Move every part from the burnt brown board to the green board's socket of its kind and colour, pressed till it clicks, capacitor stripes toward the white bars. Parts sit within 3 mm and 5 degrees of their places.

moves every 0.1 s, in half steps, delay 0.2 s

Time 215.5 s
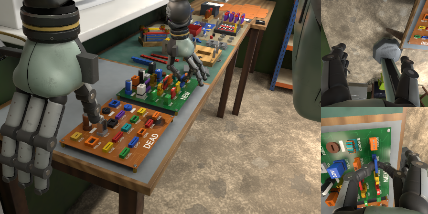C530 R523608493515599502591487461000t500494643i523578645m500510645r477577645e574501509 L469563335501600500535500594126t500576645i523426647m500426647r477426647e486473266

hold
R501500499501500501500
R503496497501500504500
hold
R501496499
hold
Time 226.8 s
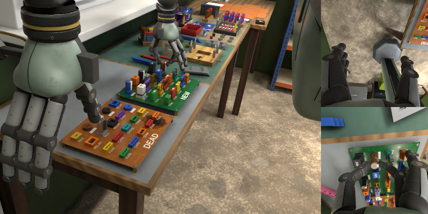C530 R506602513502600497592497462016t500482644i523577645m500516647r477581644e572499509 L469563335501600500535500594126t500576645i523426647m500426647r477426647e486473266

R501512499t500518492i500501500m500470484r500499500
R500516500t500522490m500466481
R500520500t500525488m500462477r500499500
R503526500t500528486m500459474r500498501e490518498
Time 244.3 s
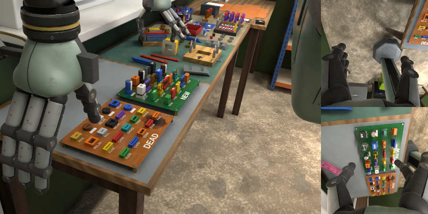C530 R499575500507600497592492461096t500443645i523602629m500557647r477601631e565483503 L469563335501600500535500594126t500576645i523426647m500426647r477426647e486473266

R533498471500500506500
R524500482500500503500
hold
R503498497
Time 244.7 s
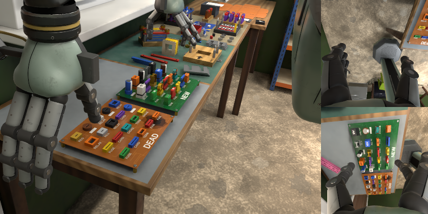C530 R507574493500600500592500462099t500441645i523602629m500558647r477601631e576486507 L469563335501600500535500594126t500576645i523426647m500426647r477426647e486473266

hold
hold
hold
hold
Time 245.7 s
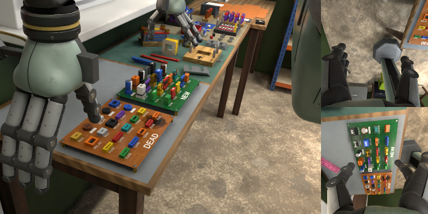C530 R508574492500600500593500462099t500441645i523602629m500558647r477601631e578486507 L469563335501600500535500594126t500576645i523426647m500426647r477426647e486473266

done
